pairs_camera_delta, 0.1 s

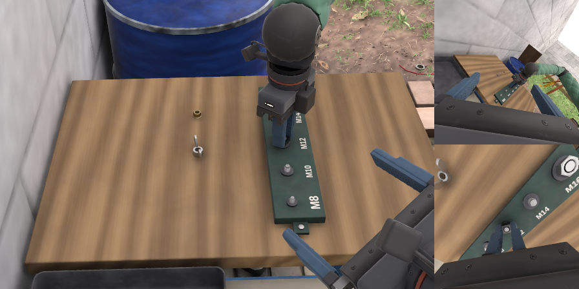R 115 -15 1035, 1 74 68, 57 -56 60, 18. L 122 56 588, -47 -40 78, 75 -65 11, 110. Camera 1575, -1 -74 -68

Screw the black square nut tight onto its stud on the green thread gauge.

R: position x=+0 y=+0 z=+0 rotation rx=+0.4 ry=+20.7 rz=+18.8 grip=-18 | L: position x=+0 y=+0 z=+0 rotation rx=+0.0 ry=-0.1 rz=+0.1
